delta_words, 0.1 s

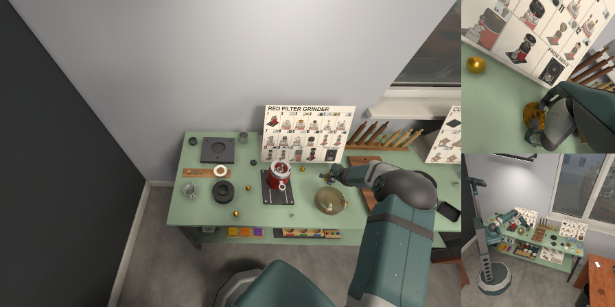R 502 862 462, 3 100 -2, 43 0 90, 12, tips 18 28 107, 18 65 108, 6 45 62. Base. Head 49 54. Camera 861, 0 81 58, 100 0 0

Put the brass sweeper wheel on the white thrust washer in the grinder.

R right 0 close 9t499506500i500495500m500498512 B500500500
